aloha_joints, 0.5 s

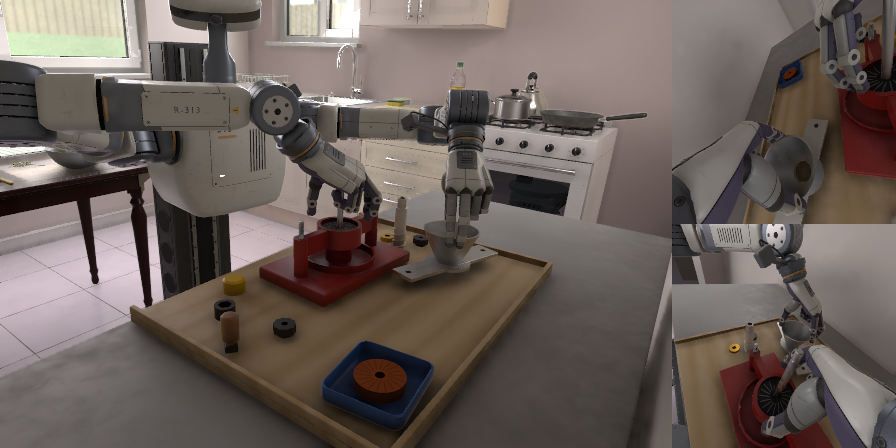R joints 112 45 -100 114 110 -47 28, 466 -33 959, -26 26 -93, 71 70 0, 80, tips 15 -1 125, 24 93 126, 6 94 126, -10 41 65, -21 39 58. L joints 90 41 -77 93 91 -67 0, 599 113 928, 0 1 -100, -62 79 1, 88, tips 15 3 124, 24 -102 125, 6 -99 126, -9 -40 61, -21 -40 55. Torso joints 544. Base. Camera 1004 -589 1210, -66 67 -34, 70 71 3
[1.575, 0.721, -1.340, 1.625, 1.583, -1.165, 0.000, 0.92, 0.015, 0.003, 0.124, 0.024, -0.102, 0.125, 0.006, -0.099, 0.126, -0.009, -0.040, 0.061, -0.021, -0.040, 0.055, 1.958, 0.791, -1.753, 1.982, 1.912, -0.824, 0.493, 0.83, 0.015, -0.001, 0.125, 0.024, 0.093, 0.126, 0.006, 0.094, 0.126, -0.010, 0.041, 0.065, -0.021, 0.039, 0.058, 0.544, 0.000, 0.000, 0.000]

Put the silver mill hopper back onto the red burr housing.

[1.788, 0.647, -1.300, 1.643, 1.635, -1.326, 0.233, 0.77, 0.016, -0.022, 0.125, 0.023, -0.088, 0.128, 0.006, -0.088, 0.125, -0.009, -0.040, 0.058, -0.021, -0.041, 0.053, 2.071, 0.908, -1.797, 1.912, 1.910, -0.965, 0.368, 0.48, 0.015, 0.017, 0.124, 0.024, 0.079, 0.125, 0.006, 0.079, 0.125, -0.010, 0.041, 0.066, -0.021, 0.039, 0.059, 0.544, 0.000, 0.000, 0.000]
